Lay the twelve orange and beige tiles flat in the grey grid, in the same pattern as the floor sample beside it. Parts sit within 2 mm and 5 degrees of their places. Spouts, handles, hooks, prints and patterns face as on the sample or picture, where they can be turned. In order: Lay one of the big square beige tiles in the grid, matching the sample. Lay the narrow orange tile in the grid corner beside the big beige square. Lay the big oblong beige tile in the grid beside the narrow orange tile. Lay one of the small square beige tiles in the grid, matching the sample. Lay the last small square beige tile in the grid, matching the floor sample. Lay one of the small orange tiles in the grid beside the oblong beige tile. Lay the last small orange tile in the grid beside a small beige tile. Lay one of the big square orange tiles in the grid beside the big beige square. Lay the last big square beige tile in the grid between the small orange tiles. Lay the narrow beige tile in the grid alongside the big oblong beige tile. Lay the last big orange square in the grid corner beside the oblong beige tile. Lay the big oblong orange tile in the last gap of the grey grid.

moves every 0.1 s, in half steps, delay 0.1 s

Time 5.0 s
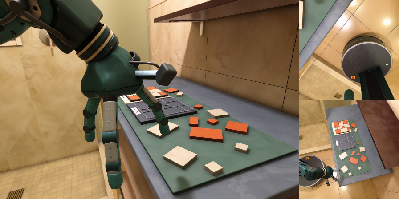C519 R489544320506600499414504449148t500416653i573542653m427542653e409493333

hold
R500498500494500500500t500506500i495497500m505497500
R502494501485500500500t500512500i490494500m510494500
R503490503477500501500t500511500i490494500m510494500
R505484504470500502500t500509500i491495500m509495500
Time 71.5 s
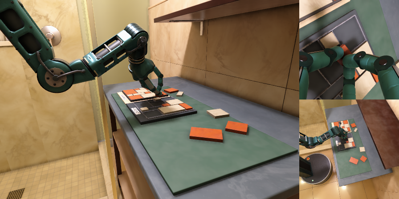C519 R507551431554581524573470438007t500482653i500500645m486508653e434523380

R463514513501508501500
R481508507501504501500i502501501
hold
hold
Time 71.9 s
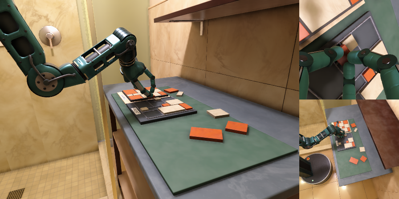C519 R500553433554581522569471434011t500482653i505503649m486508653e427526380

R503506497506506506500
R502512496511512512500
R502516496508510509500
R500516497
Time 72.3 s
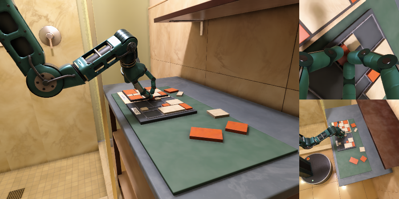C519 R500555433552583523567478429011t500482653i505503649m486508653e427526379

R500514500
R500512500
hold
hold
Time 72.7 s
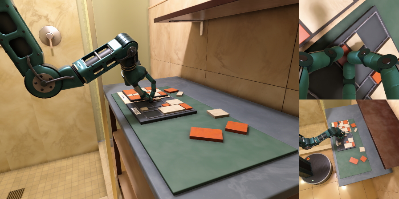C519 R500557433551583523567478429011t500482653i505503649m486508653e426526379

hold
hold
Rt500506497i502501500m507496496
Rt500502498i506504502m502499498
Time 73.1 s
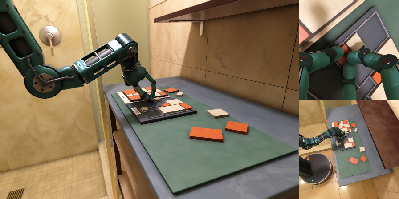C519 R500558432551583523567478429011t500481653i505503649m486508653e426526379

Rt500498499i512507503m497502499
Rt500497500i512507504m495503500
Rt500496501m495503501
Rt500498501
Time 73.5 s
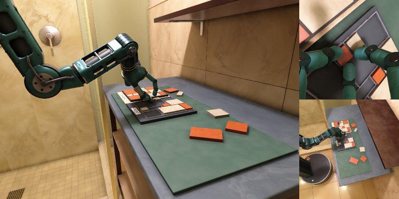C519 R500558432551583523567478429023t500479652i516509652m483510652e426526378

Rt500499500m499501500
R500498500
R500496500
R500492500
R501482501
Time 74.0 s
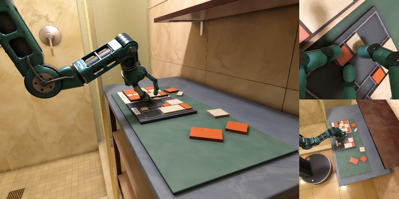C519 R500557432551583523567478429027t500478652i519511653m481511652e426526379

R503472506
R503472506
R501484504
hold
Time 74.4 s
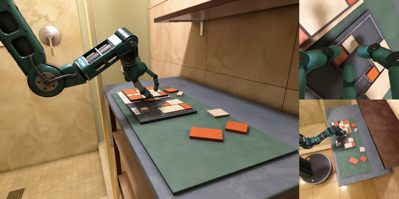C519 R500553433552583523567478429027t500478652i519511653m481511652e428525380

hold
hold
R507500510502498496500t500494500i505503500m495503500
R515500524503496492500t500489500i510506500m490506500
R524498543503492486500t500484500i514508500m486508500
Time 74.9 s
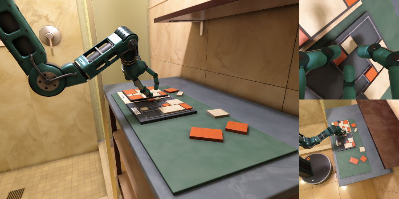C519 R501552434552582523567478429029t500477652i520511653m480511652e428525380

R533498557503490483500
R541498572505490482500
R545500582506490483500
R549500586506490483500
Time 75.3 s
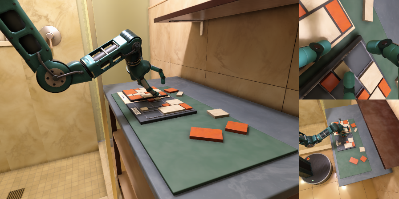C519 R507552445559575529568472432060t500461652i533519653m467519652e432523384

R549502586505490482500
R547504587505490482500
R546506583505490482500
R543510575505490482500
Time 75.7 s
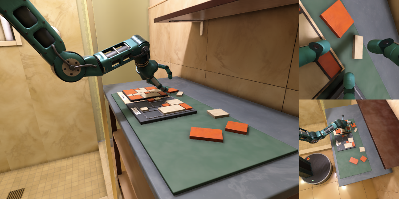C519 R518552464566567535569466436061t500461652i533519653m466519652e439518393

R537512565505490485500
R526514544505492487500
R515514527504494490500
R505510511
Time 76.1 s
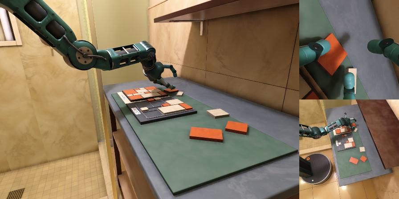C519 R525554477570558541569460439061t500461652i533519653m466519652e446511401

hold
hold
hold
R500514500499498499500
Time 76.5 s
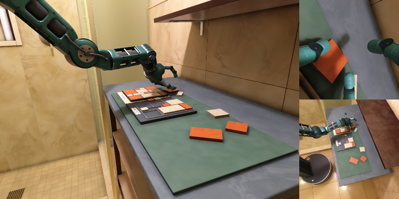C519 R526555479571556543569459440061t500461652i533519653m466519652e446510402

R500526500
R500522500
hold
R499502499
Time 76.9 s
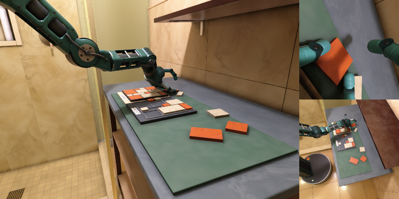C519 R526559479571555543569458441061t500461652i533519653m466519652e447509402

R499502499499500501500
hold
hold
Rt500502500i497498499m502499500
Rt500508500i492495499m507496500
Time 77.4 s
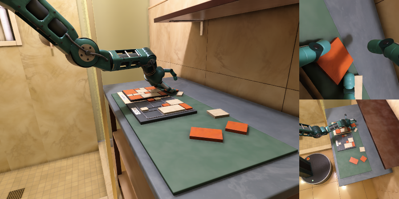C519 R526559479571556543569458441061t500461652i533519653m466519652e447509402

Rt500506500i496498500m504497500
Rt500507498i491495497m509495497
Rt500515495i484491494m519489493
Rt500519493i479488490m524486490
